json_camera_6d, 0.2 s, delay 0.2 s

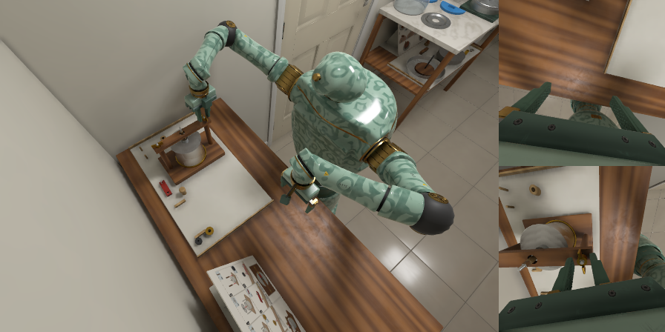R -182 -200 1011, -4 54 84, 70 -58 41, 30. L 156 101 848, 3 49 87, -61 -68 40, 110. Base. Camera 1004, -2 -49 -87
{"right": {"position": [-0.182, -0.200, 1.011], "rotation": [-0.712, -0.605, 0.355, 0.701, -0.583, 0.412], "gripper": 0.030}, "left": {"position": [0.156, 0.101, 0.848], "rotation": [-0.789, 0.546, -0.281, -0.613, -0.679, 0.404], "gripper": 0.110}, "base": [0.000, 0.000, 0.000]}

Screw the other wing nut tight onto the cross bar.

{"right": {"position": [-0.183, -0.203, 1.004], "rotation": [-0.714, -0.605, 0.353, 0.700, -0.604, 0.380], "gripper": 0.030}, "left": {"position": [0.156, 0.101, 0.848], "rotation": [-0.789, 0.546, -0.281, -0.613, -0.679, 0.404], "gripper": 0.110}, "base": [0.000, 0.000, 0.000]}
